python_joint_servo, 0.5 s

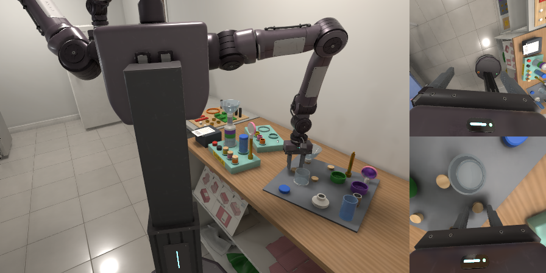R joints 51 103 -117 102 -25 -2 -85, 143 -539 39, 0 0 -100, 17 98 0, 42. L joints -30 146 44 94 -84 46 133, 483 251 507, 0 0 -100, 0 -100 0, 110. Torso joints 898. Base. Camera -729 -56 662, 89 -9 -44, -12 -99 -5
right.servo_j([0.893, 1.802, -2.044, 1.774, -0.431, -0.037, -1.492])
right.gripper.move(0.042)
left.servo_j([-0.520, 2.553, 0.773, 1.643, -1.464, 0.801, 2.318])
left.gripper.move(0.110)
torso.move(0.898)
base.move(0.000, 0.000, 0.000)

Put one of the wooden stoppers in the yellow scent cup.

right.servo_j([0.884, 1.771, -2.063, 1.751, -0.400, -0.037, -1.480])
left.servo_j([-0.519, 2.551, 0.773, 1.645, -1.464, 0.800, 2.318])
